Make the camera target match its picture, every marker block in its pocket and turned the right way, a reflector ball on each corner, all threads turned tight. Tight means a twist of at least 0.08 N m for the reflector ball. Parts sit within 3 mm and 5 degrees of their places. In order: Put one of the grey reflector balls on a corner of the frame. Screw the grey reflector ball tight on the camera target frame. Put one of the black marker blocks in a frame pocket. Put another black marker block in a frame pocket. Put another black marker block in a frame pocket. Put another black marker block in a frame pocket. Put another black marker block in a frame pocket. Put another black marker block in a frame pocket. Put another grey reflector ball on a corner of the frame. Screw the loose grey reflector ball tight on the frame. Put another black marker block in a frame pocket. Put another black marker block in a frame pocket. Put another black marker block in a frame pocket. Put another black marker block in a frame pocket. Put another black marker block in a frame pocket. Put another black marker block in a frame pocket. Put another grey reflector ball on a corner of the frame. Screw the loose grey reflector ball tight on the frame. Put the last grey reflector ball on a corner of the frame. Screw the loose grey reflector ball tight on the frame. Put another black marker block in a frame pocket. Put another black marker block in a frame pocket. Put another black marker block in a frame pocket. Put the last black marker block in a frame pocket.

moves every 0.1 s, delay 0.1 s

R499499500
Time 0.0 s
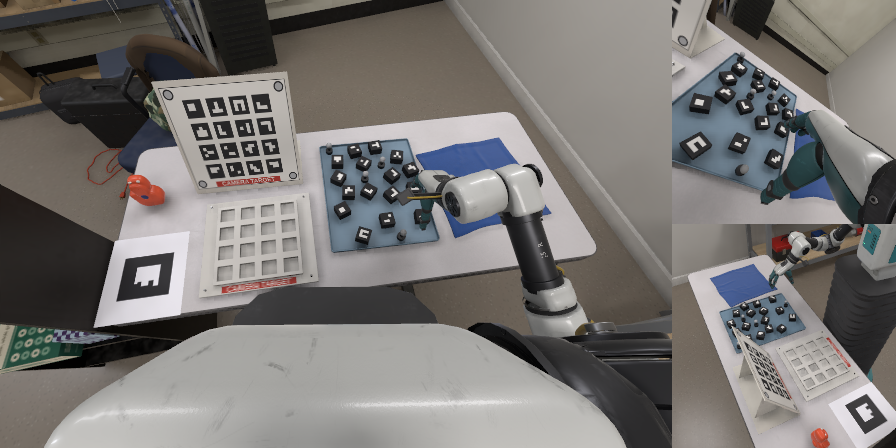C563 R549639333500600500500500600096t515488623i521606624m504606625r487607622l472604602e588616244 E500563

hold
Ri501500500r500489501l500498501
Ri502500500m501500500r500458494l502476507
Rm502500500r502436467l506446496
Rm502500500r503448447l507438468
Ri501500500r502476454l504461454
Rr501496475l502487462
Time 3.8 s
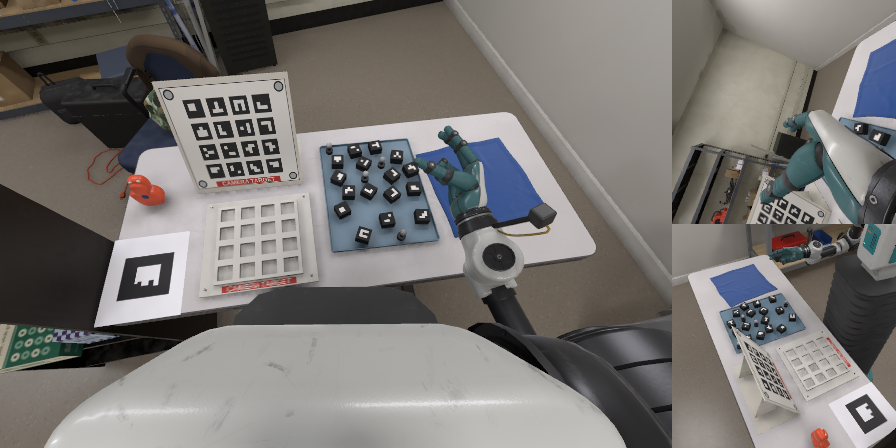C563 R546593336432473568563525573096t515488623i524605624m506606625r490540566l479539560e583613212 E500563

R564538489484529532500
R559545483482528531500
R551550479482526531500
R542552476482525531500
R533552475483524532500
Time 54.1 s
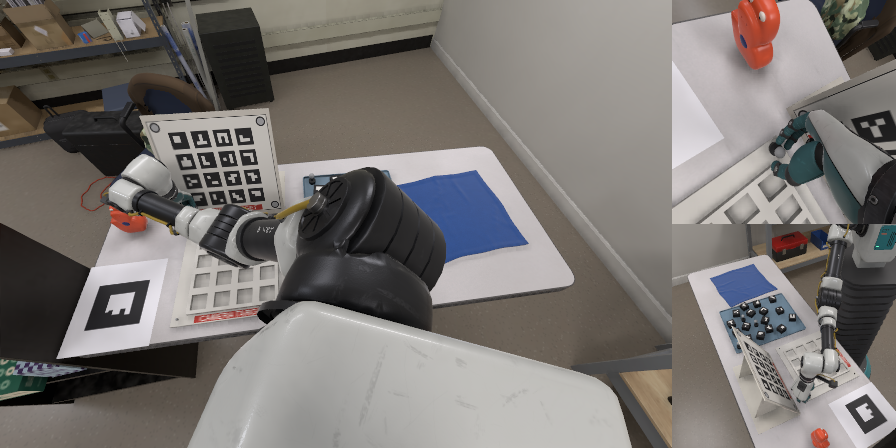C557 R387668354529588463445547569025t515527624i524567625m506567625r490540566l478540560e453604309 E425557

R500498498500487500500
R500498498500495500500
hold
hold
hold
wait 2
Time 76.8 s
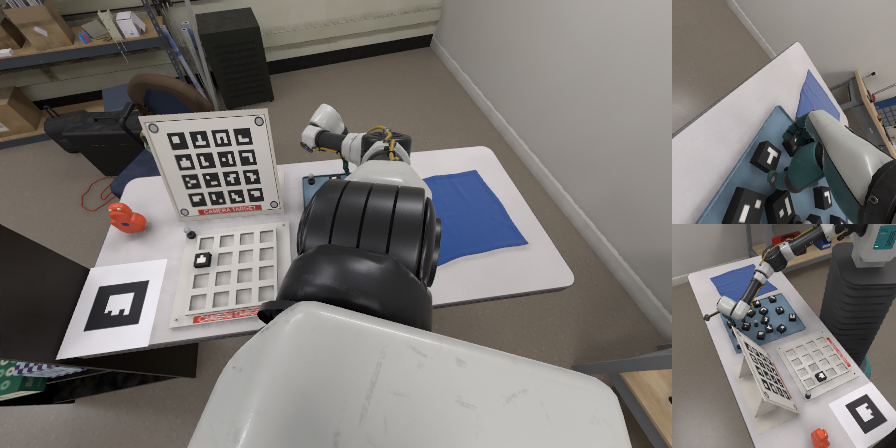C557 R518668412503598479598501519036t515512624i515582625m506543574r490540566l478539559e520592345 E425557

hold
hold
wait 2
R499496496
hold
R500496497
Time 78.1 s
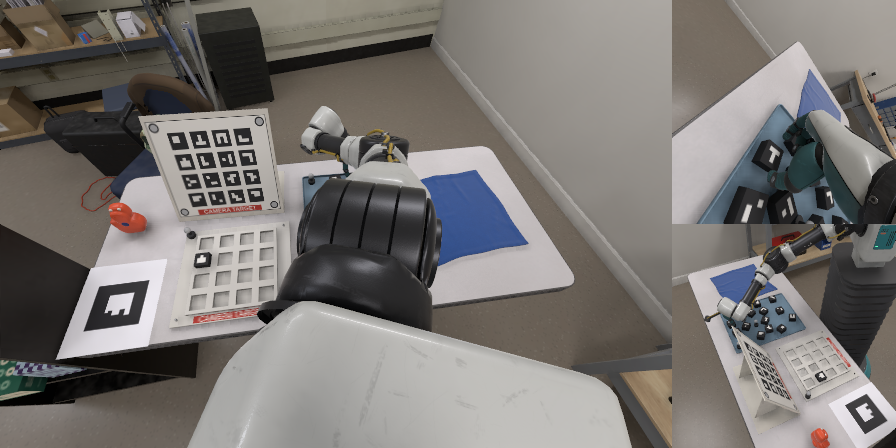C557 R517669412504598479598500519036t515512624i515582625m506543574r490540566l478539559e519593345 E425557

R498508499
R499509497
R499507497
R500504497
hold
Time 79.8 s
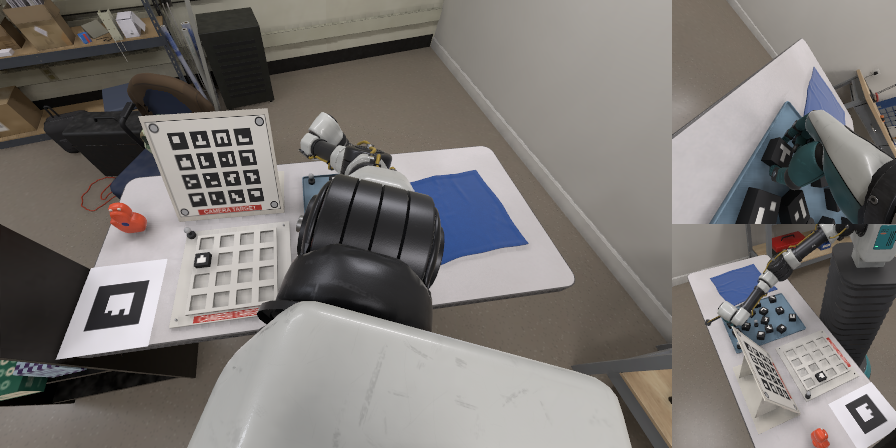C557 R517674413504598479598500519023t515520625i515572626m506543574r490540566l478539559e512597343 E425557

R500487498t501514497i502485496m500500497r500500497l500500497
R500477498t501519496i502481495l501500497
R500466498i502483496m500500497r500500497
R499460498500499500500t501519495i502482495m500500497r500500497l501501498
R491459502499496501500m500500497l501501498
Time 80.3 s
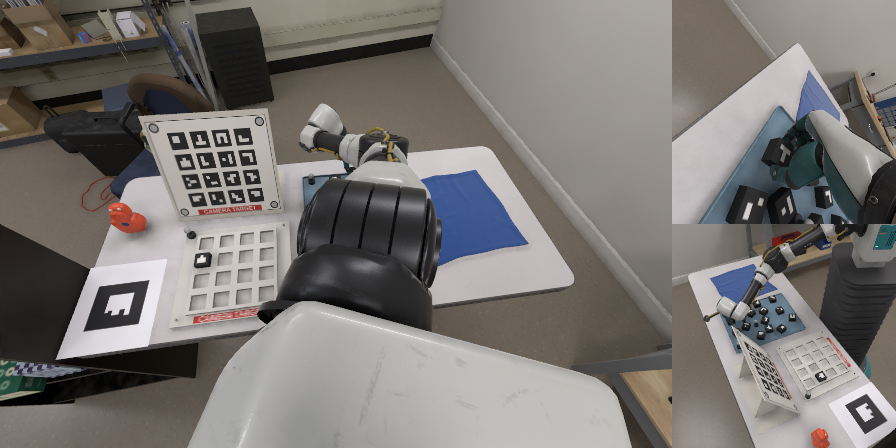C557 R516663413504598480598500520021t515521624i515570625m506543570r490540562l479540556e524587347 E425557

R482461506499493503500m500500497r500500497l500500498
R469460513498487506500m500500497r500500497l500500498
R459457517497482507500
R451452519497477509500m500500497r500501498l500501498
R450448517497474509500
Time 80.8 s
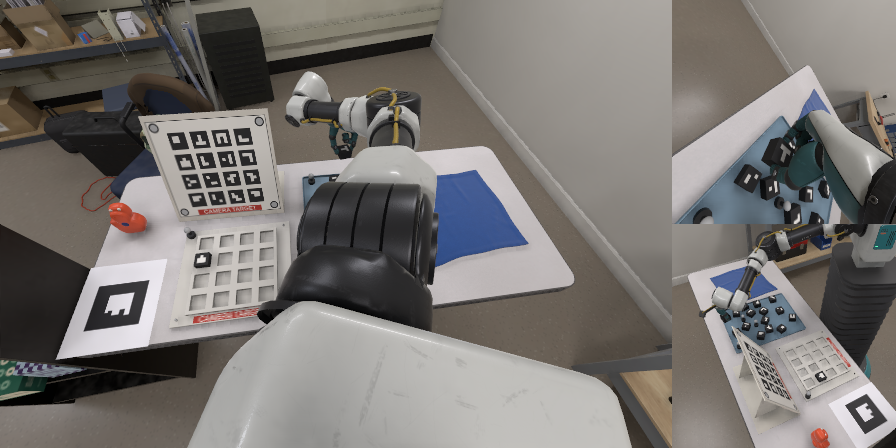C557 R503646419501597477592509539021t515521624i515570625m506544566r490540558l479540553e524575352 E425557

R451445513497471508500
R453444509496469508500m500501498r500501499l500501498
R454443506496466508500
R455445502497463508500
R457448497497460507500r499501499
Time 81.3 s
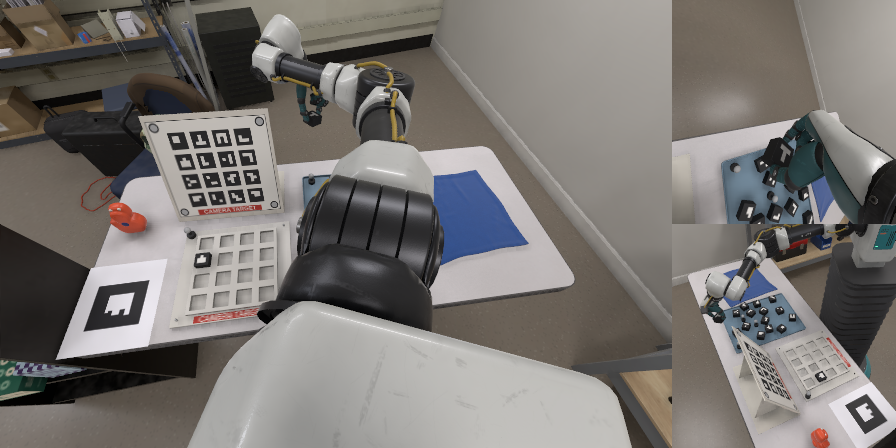C557 R476616425502596471551524582021t515521624i515570625m506545563r490541557l478542551e517566356 E425557

R459452492497458505500
R460457488498456504500
R461463485498455503500
R463469483499453503500
R462476480500452502500
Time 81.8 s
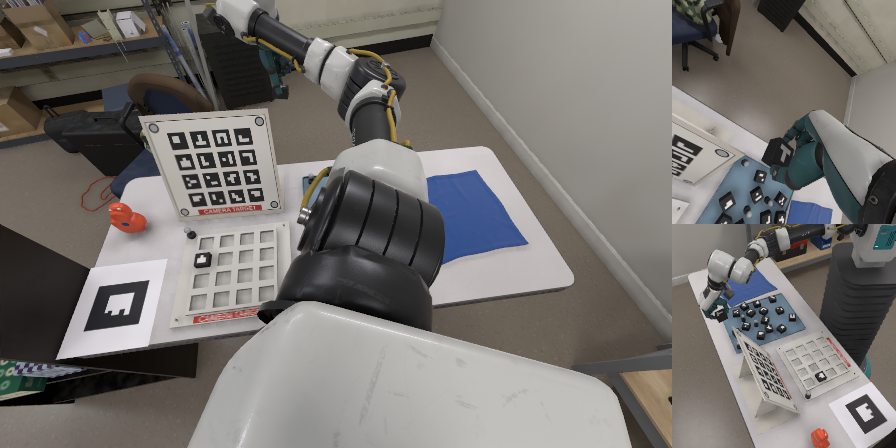C557 R457596420517595474478529593021t515521624i515570625m506545563r490542556l478542551e511566357 E425557

R464482478502452501500
R463488475502451500500
R464495474502451500500
R463500473503451500500
R464506471504451500500
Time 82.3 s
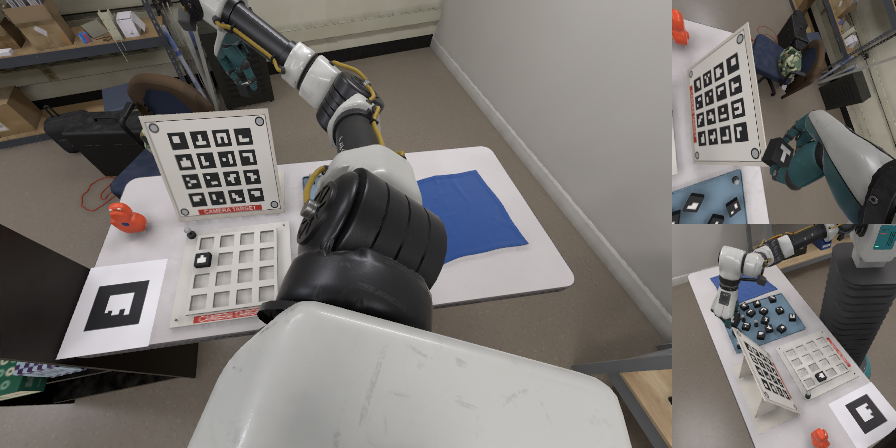C557 R441592411529596496420527553021t515521624i515570625m506545563r490542556l478542551e504571356 E425557

R465511469504452500500
R466518467503452501500
R467523466502453501500
R469528464502454501500
R471532463502455502500
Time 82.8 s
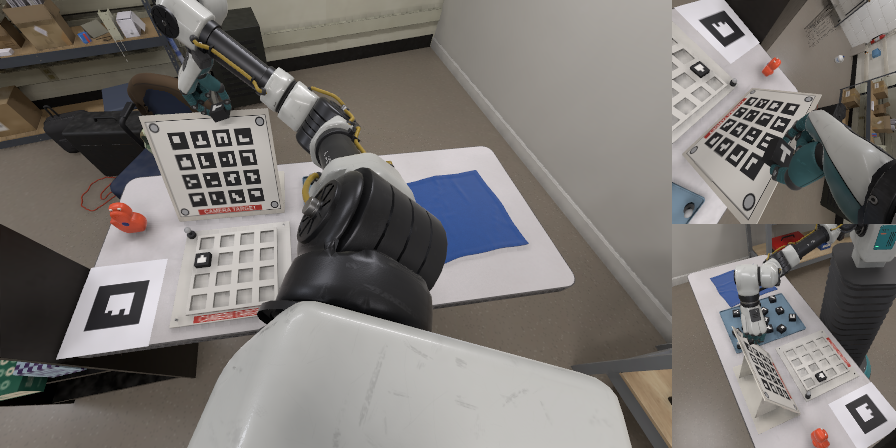C557 R421602395518595525408525471021t515521624i515570625m506545563r490542556l478542551e492583351 E425557

R476538461500456502500
R480542459499457502500
R485546457497459502500
R490549456496461502500
R496551456494463503500
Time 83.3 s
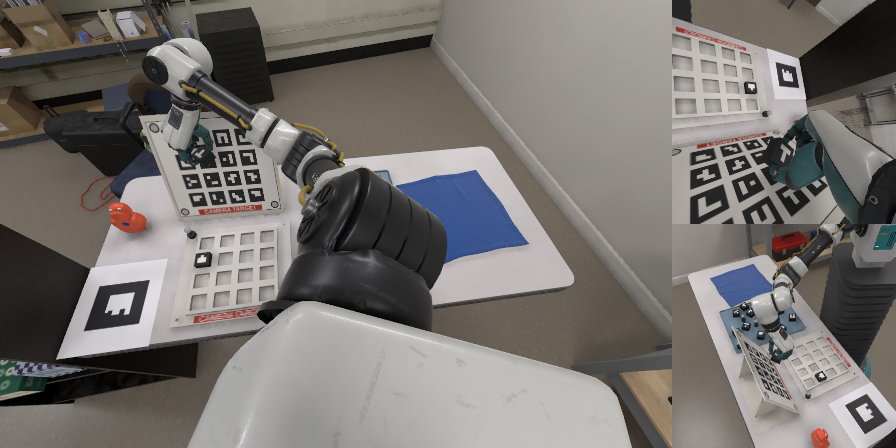C557 R411622377496596528445522420021t515521624i515570625m506545563r490542556l478542551e487592344 E425557

R500553455493465503500
R507552456491468502500
R512552456490470502500
R515548461490475502500
R515544468491481501500
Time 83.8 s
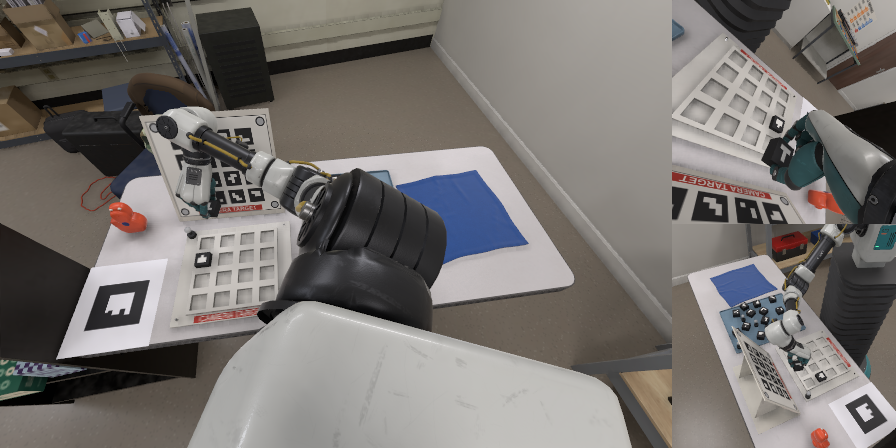C557 R412649355481598508497507400021t515521624i515570625m506545563r490542556l478542551e485605334 E425557

R511538479494488500500
R507533488497493500500
R503526494
R501518498
R500508499
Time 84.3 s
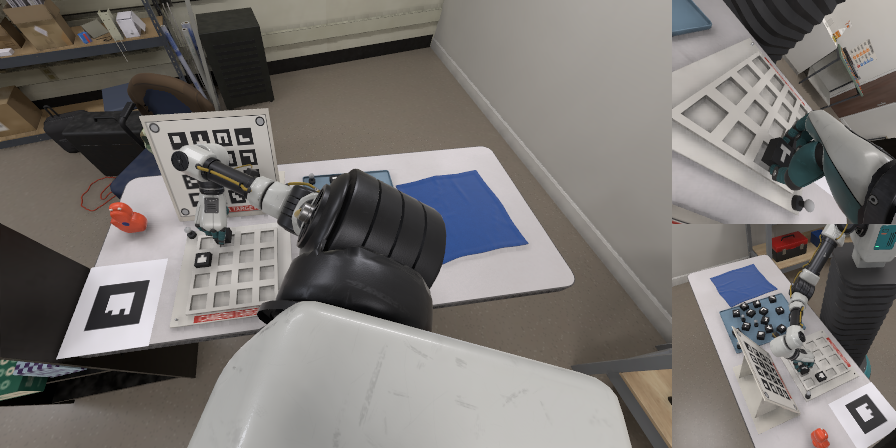C557 R416667347480598497513500401021t515521624i515570625m506545563r490542556l478542551e482611326 E425557

hold
hold
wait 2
R501499499
R501499500
hold
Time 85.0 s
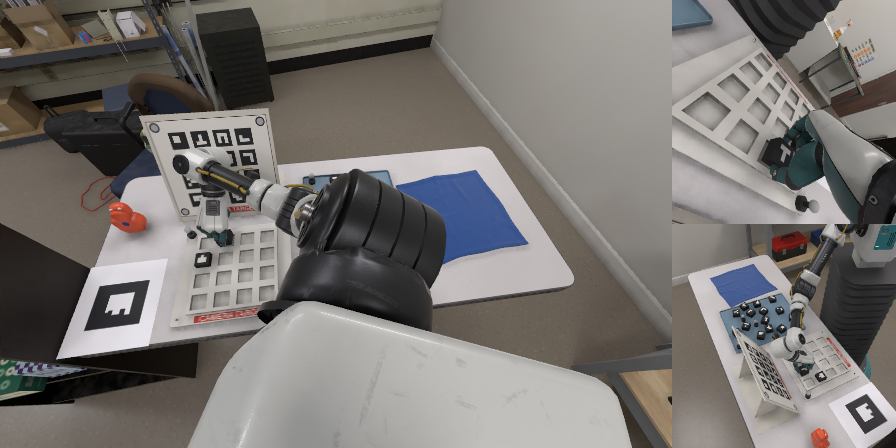C557 R416668347480598497513500401021t515521624i515570625m506545563r490542556l478542551e482611326 E425557

hold
R501498499
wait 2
R501500499
R502502499500499501500
R502504498
R502505498
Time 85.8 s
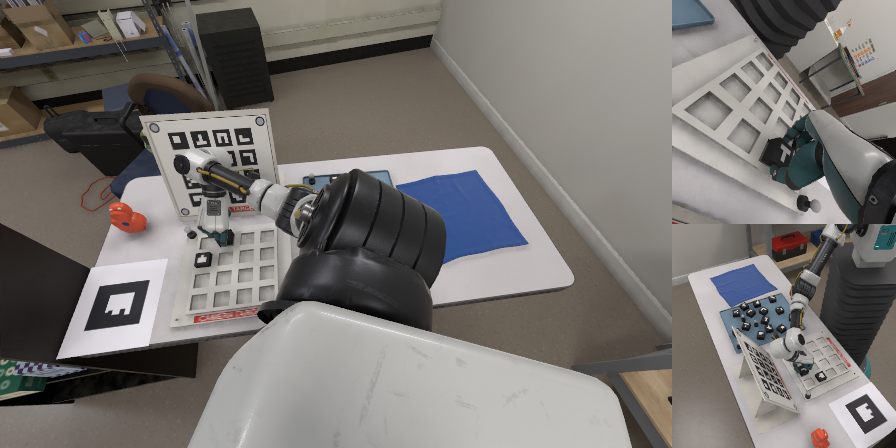C557 R416669348479598497513500401021t515521624i515570625m506545563r490542556l478542551e482611326 E425557

R501505499
R500504499
R501504499
hold
hold
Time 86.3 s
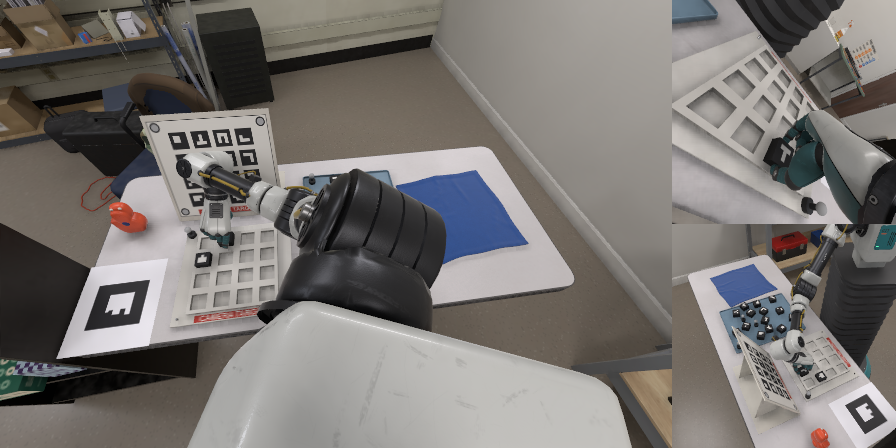C557 R417672348479598497513500401021t515521624i515570625m506545563r490542556l478542551e481612326 E425557

R501500499t501516497i502484496r500501500
R500501499t500507499i501493499
R500500499t500499500i500501500r500499500
R500498499t500497500i500503500r500499500
R501490499t500496500i500505500
R502481499
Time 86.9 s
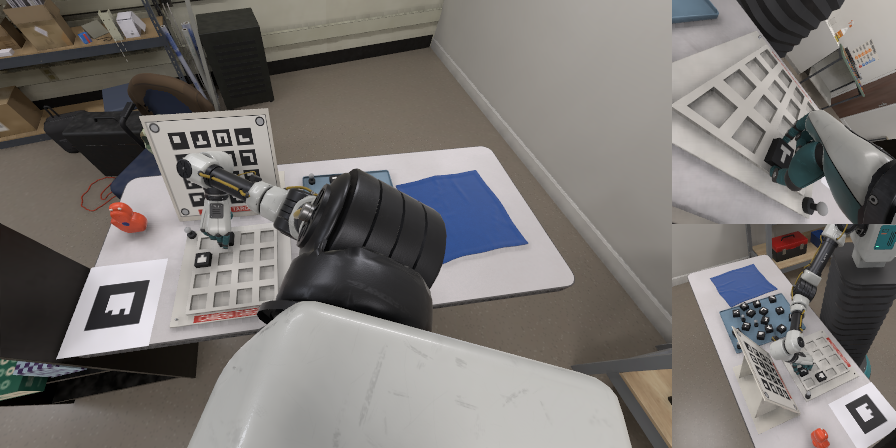C557 R417671348479598497513500401026t514518624i515573625m506545563r490542556l478542551e482611326 E425557

R510473501501501498500i500503500m500500501r500500501l500500501
R521471503501502495500i500502500m500499505r500500503l500498503
R538478508501502491500t501499500m500498507r500499504l501497504
R552488512501503488500m500499507r500499507l500499504
R564496515501505484500m500500506l501500503
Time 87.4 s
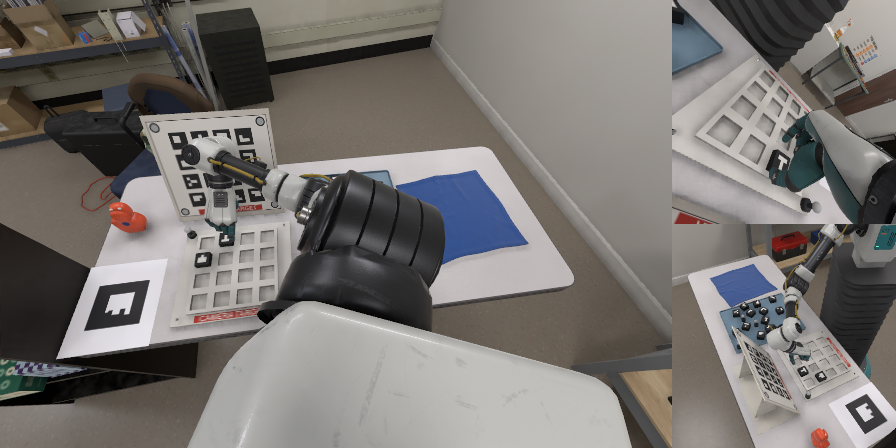C557 R428662350487599499511501401029t514516624i515577625m506543568r490541560l478539554e491610331 E425557

R570498516501505483500i500501500m500501504r500500504l500500502
R572498516500505482500m500501503r500500502l500500502
R573498516500505482500r500500502l500500502
R572498517500505482500m500500501
R571499517500505482500l501500502
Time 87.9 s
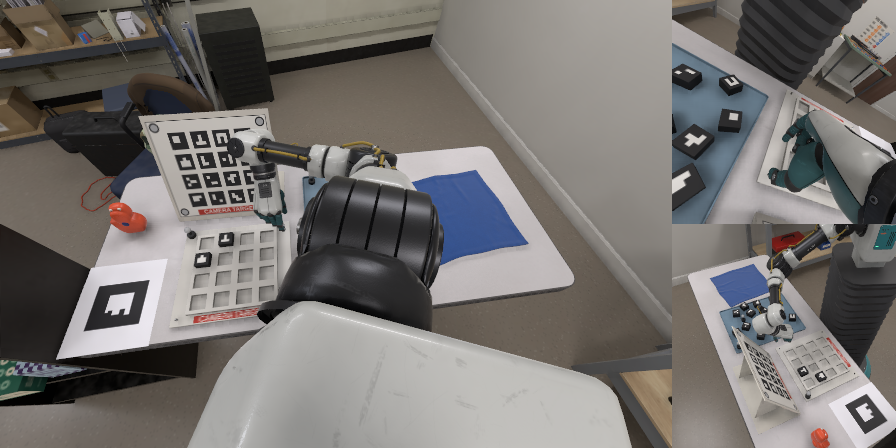C557 R467661359520598500502500400030t515516624i515578625m506544574r490540566l478540558e519594344 E425557

R564500515500505484500
R555502513500504486500
R539507509500503490500l500499501
R524513505500502493500
R511516501
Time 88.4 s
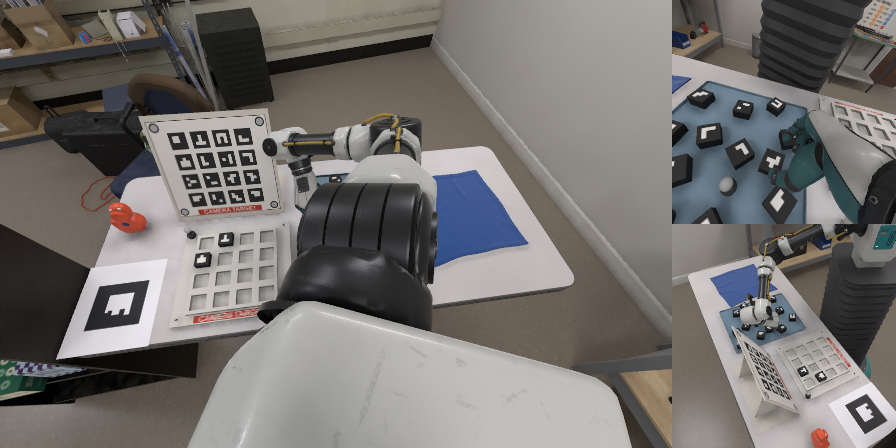C557 R492664365540592498495500400030t515516624i515578625m506544574r490540566l479539560e526586347 E425557

R503513499
R500507499
hold
hold
hold
